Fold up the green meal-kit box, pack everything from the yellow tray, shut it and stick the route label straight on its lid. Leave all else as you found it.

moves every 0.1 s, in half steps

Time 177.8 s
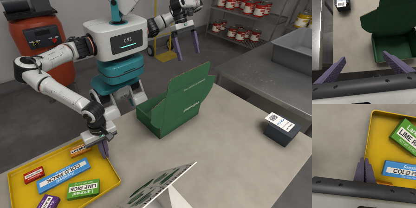C541 R445678368499600499419499441003e381588400 L546614483530589465423500436128e561568571

R545500535
R547500537
R547500537e536490495
R545502537e534488497
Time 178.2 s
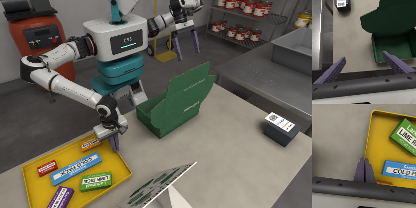C541 R456678376499600499419499441003e387586399 L546613483530589465423500436128e561568571

R541502533
R537502529
R526502520
R516502512500500500521
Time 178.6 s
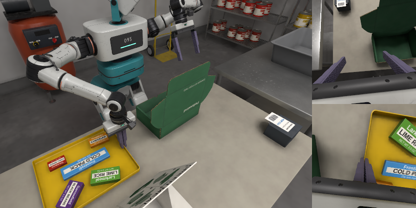C541 R463678382499600499419499441003e394585398 L546614483530589465423500436128e561568571

hold
R502502502
hold
hold
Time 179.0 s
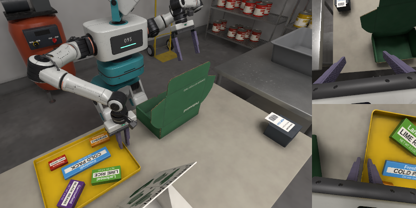C541 R463678382499600499419499441024e394585398 L546614483530589465423500436128e561568571

hold
R498496498500500500506
R500476498
R500456500500500500510
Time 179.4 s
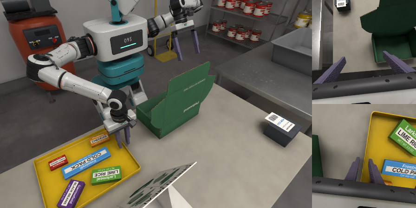C541 R463674382500600499419499441039e394585399 L546614483530589465423500436128e561568572

R500442500
R500440500
R500464502
R500490500
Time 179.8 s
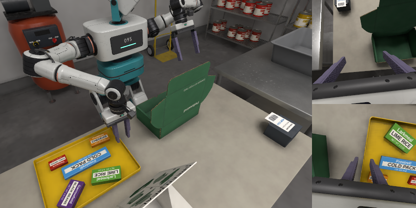C541 R463665382500600499419499441040e392581400 L546614483530589465423500436128e561568571

hold
R500500500
R496500498500496500507
R480498488500474500500
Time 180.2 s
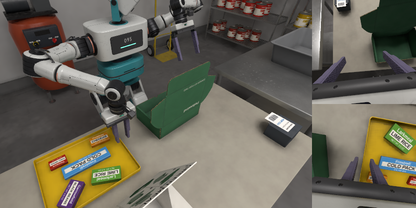C541 R462664382499600499422499438040e392581400 L546614483530589465423500436128e561568571

R460496477500452500514
R453496471502444500500e462504505
R453496471502444500507
R453496471500444500500
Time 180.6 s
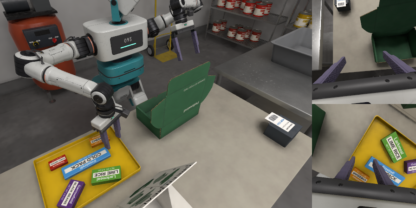C541 R452664375500600500454500411061e384582401 L546614483530589465423500436128e561568572

R451498471500444500507
R453498471500444502500
R453496471500442502507
R453496471500442500500
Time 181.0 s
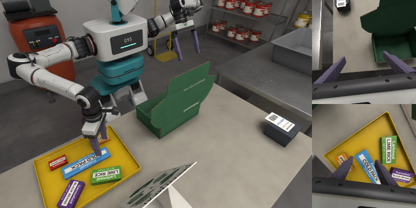C541 R441663369500600500497500400075e376585402 L546614483530589465423500436128e561568572

R453496471500444500506
R452496473500444500500e474502510
R453496471500442500507
R453496471500442502500
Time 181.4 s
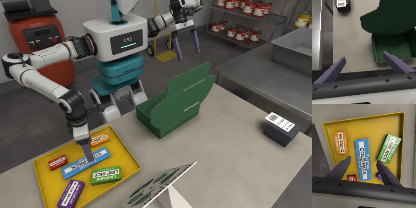C541 R430662363500600500540500409088e369587404 L546614483530589465423500436128e561568572

R456498473500448502500
R472498483500468500500
hold
hold
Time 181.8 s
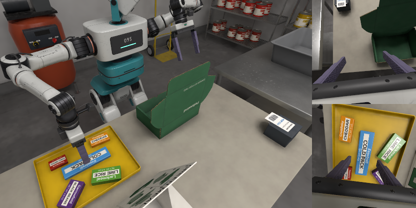C541 R425661360500600500558500418088e366588406 L546614483530589465423500436128e561568572

hold
hold
R502530502500500500488
R502560502500500500484
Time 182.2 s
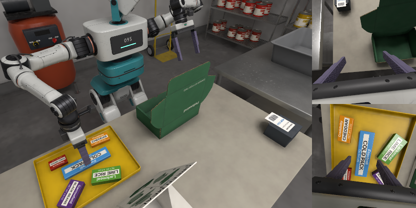C541 R426666360500600500558500418088e366589405 L546614483530589465423500436128e561568571

R500564502
R500552502
R500544500
R500536500
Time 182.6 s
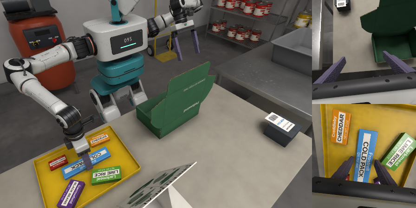C541 R426677360500600500557500418072e368592404 L546614483530589465423500436128e561568572

R500520500
R500506500
hold
R500500500500500500460
R500500500500500500460
R500500500500500500460
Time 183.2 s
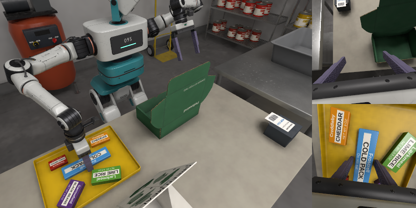C541 R426679360500600500557500418072e368593404 L546614483530589465423500436128e561568571

hold
R500500500500500500460
R500500500500500500490
R500496500500500500490
R500474500500500500490e498488502
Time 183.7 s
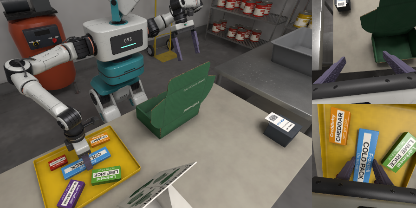C541 R426678360500600500558500418057e368593404 L546614483530589465423500436128e561568571

R500452500e496480504
R500444502
R500446500
R500466500
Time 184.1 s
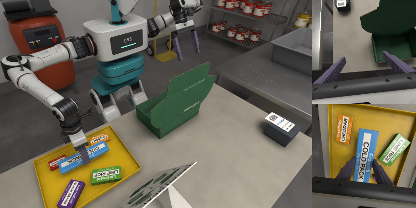C541 R426668360500600500558500418057e366589405 L546614483530589465423500436128e561568571

R500490500
hold
hold
hold
hold
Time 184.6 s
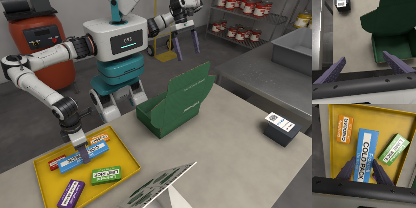C541 R426667360500600500557500418057e367589405 L546614483530589465423500436128e561568571

R518458518
R537420539
R559432563500498502500
R573466579500496502500
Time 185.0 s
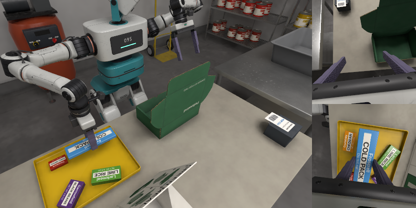C541 R434655368500600500558500418057e368585405 L546613483530589465423500436128e561568571

R580482586e536474491
R582484588502498498500e548470489
R582484588502498498500e554472489
R586484586502496498500e564472489
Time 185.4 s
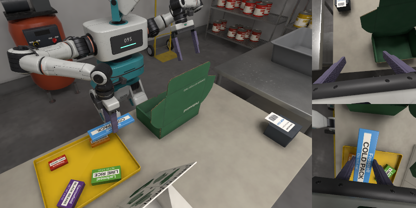C541 R454651390499600499560500420057e379579403 L546614483530589465423500436128e561568571

R589488582e576472491
R591490578500498500500
R593492576500498500500
R595494574
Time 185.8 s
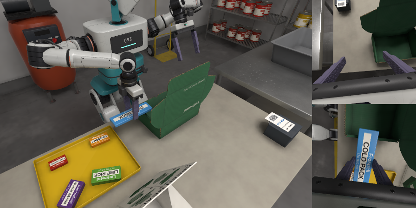C541 R475649408498600499561500421057e398573401 L546614483530589465423500436128e561568571

R597498572502496498500
R599498568e602486520
R599500566500498498500e604488528
R601500566e603496536
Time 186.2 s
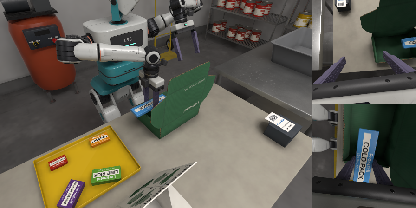C541 R494649421499600500562501422057e422571406 L546613483530589465423500436128e561568571

R601500566500498498500e601504542
R597506560500496498500e595508548
R575532545e573522537
R547560529
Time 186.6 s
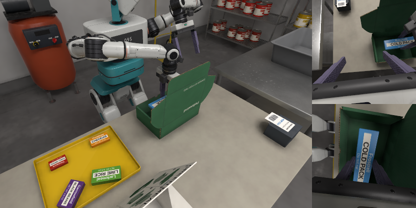C541 R515654435499600500564501423057e443573415 L546614483530589465423500436128e561568571

R522576512
R506582500
R500584496
R498580498
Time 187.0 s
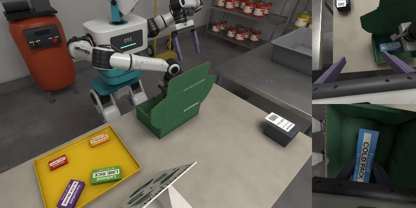C541 R517673436499600500564501423057e448583416 L546614483530589465423500436128e561568571

R498560500
R500538500 L500500500
R500516500
R500504498
hold
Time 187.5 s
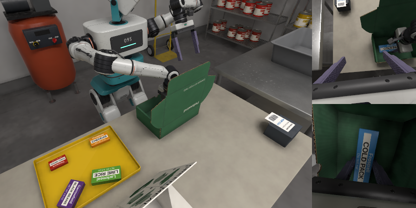C541 R517679436499600500564500423057e449588416 L546614483530589465423500436128e561568571

hold
R500504498500500500515
hold
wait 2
R500502500
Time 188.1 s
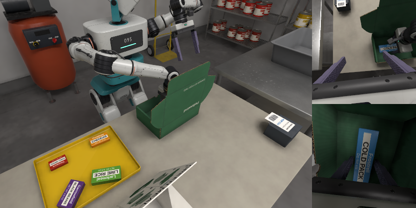C541 R517680436499600500564500423072e449588416 L546614483530589465423500436128e561568571

hold
R500470500
R500416500
R496378498e478432502
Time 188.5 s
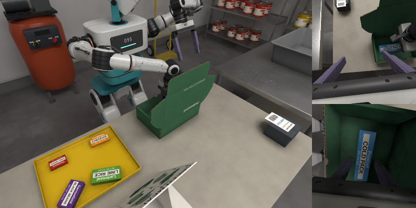C541 R517668436500600500564500423072e448584415 L546614483530589465423500436128e561568571

R488372494e474428504
R462400475500506502505e452446487
R423448451500512502500e419468460
R397482432500514500504e395482450
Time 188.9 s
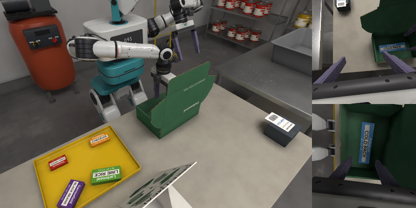C541 R505650428500600499559500420077e436571412 L546614483530589465423500436128e561568572

R389494426500516500500e385490454
R389498426500516502500e385500462
R391500424502516502500e388506472
R398506416502516502504e392514480
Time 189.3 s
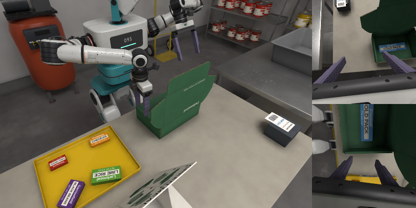C541 R481649411501600500549500413076e410571403 L546614483530589465423500436128e561568572

R406508408500516502500e404518488
R416512400500518504506e420520495
R428516391500518502500
R440520385498516502508
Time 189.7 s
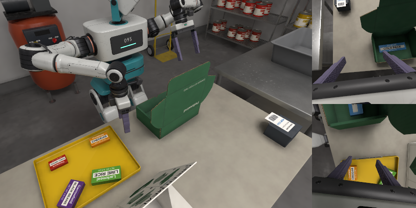C541 R465651391500600500538500408082e391576401 L546614483530589465423500436128e561568572

R450526381498516502500
R460528377498518502500
R466528375498516500500
R470528375498516500504e536516491
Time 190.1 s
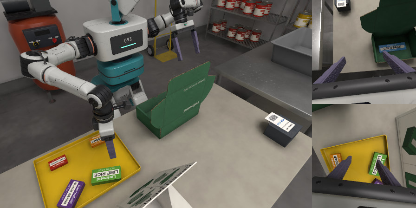C541 R454658361500600501525501403088e389582400 L546613483530589465423500436128e561568572

R472530373498516500500
R480522404496512500500
R493510456
hold
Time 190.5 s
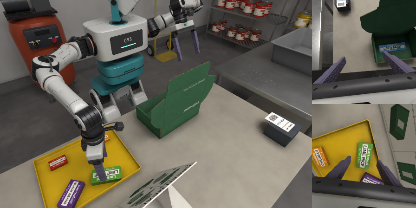C541 R450662345500600500518500402088e398586398 L546614483530589465423500436128e561568571

hold
hold
R500532500500500500483
R498560502500498500481
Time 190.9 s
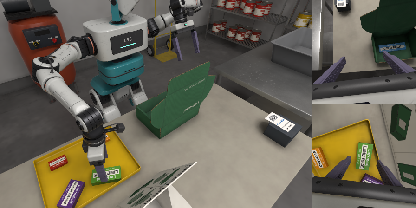C541 R450666345500600500518500402088e398587398 L546614483530589465423500436128e561568571

R498562500
R500550500
R502542500
R500538500500500500489
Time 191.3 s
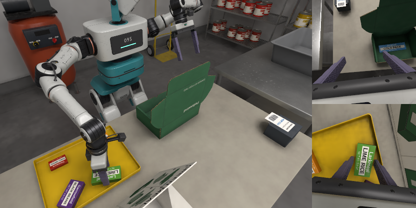C541 R450677345500600500519500402060e399592397 L546614483530589465423500436128e561568571

R500522500
R500508498
hold
hold
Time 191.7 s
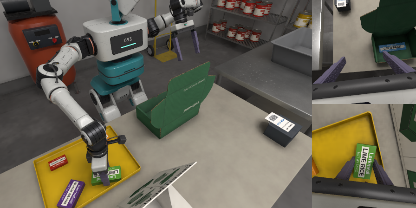C541 R450679345500600500519500402058e399594397 L546614483530589465423500436128e561568571

R500500500500500500460
R500500500500500500460
R500496500500500500490
R500474500500500500490
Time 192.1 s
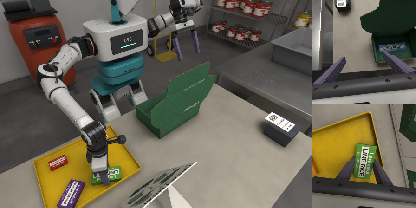C541 R450679345500600500519500402057e399594397 L546614483530589465423500436128e561568571

R500452500500500500490
R502442500
R500448502
R500468500
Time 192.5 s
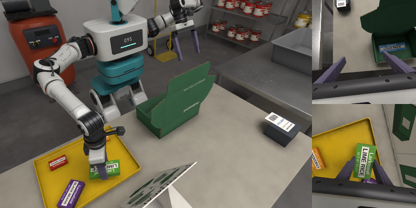C541 R450667345500600500519500402057e398589398 L546614483530589465423500436128e561568571

hold
hold
hold
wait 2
R506458524500498500500
